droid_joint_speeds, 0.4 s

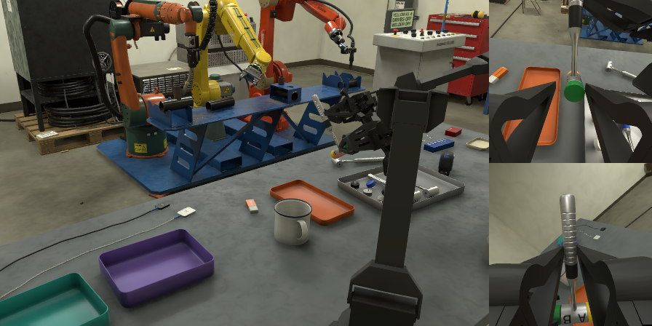R joints 36 28 85 111 40 96, 495 2 226, 28 95 -10, 76 -28 -59, 15. L joints 65 21 89 -58 46 -92, 408 25 166, 77 -22 -59, -21 -97 8, 37. Camera -165 997 582, 64 -66 -39, -72 -70 1

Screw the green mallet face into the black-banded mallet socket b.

[0.00, 0.00, 0.00, 0.00, 0.00, 0.00, 0.92, 0.01, 0.00, -0.06, 0.09, 0.07, 2.13, 0.44]
